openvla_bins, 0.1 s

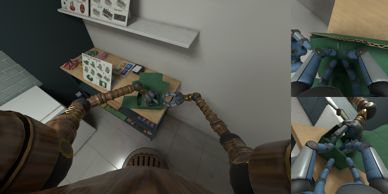R 180 24 929, -98 9 20, 4 -83 56, 60, tips 0 -40 179, 40 0 179, 5 39 178, -40 0 179. L 101 50 973, 59 49 65, -60 80 -5, 32, tips 0 26 180, 26 -1 179, 0 -26 180, -25 0 179. Base. Head 5 55. Camera 859, 0 -57 -82

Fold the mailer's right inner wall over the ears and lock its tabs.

128 128 129 128 129 129 83 128 128 128 128 128 128 128 128 128 128 128 128 128 128 128 128 128 128 43 128 127 127 127 128 128 128 128 127 128 128 128 128 128 128 128 128
